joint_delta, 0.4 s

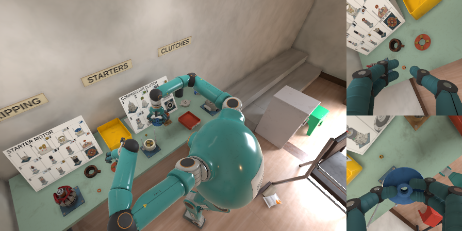R joints 107 40 -65 100 -86 97 48, 448 -11 199, 2 1 -100, -82 -58 -2, 18, tips 0 -19 129, 12 16 131, -12 16 131. L joints 88 108 -58 139 -106 74 -79, 444 353 241, 55 16 -82, -61 -59 -53, 19, tips 0 19 145, 12 -17 146, -12 -17 146. Torso joints 435. Base. Camera -79 554 1087, 39 -56 -73, -82 -58 0

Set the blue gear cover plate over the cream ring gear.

R567388495370521518641485t500504499i500497499m500497498 Lt500500500i500500500m500500500
